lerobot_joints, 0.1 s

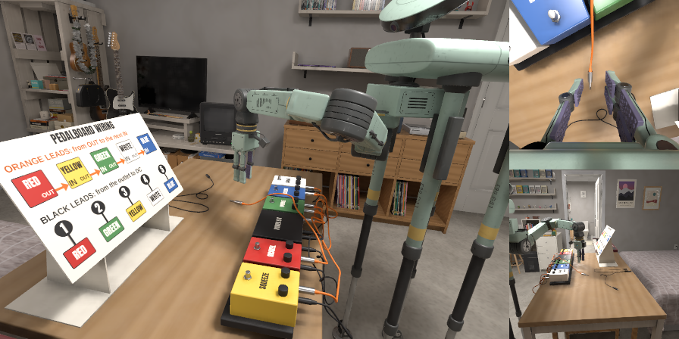R joints -59 108 82 121 -109 -87 -23, 627 -35 885, 1 -1 -100, 64 77 0, 35. Torso joints 600. Base. Camera 674 851 1216, -9 -94 -33, -100 7 5
{"j1.pos": -58.9, "j2.pos": 108.3, "j3.pos": 81.9, "j4.pos": 121.2, "j5.pos": -109.5, "j6.pos": -86.5, "j7.pos": -23.0, "grip.pos": 29, "t1.pos": 600.3, "forward.pos": 0.0, "left.pos": 0.0, "turn_left.pos": 0.0}

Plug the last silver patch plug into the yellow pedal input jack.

{"j1.pos": -55.5, "j2.pos": 106.9, "j3.pos": 85.1, "j4.pos": 120.5, "j5.pos": -106.8, "j6.pos": -84.4, "j7.pos": -24.1, "grip.pos": 29, "t1.pos": 600.2, "forward.pos": 0.0, "left.pos": 0.0, "turn_left.pos": 0.0}
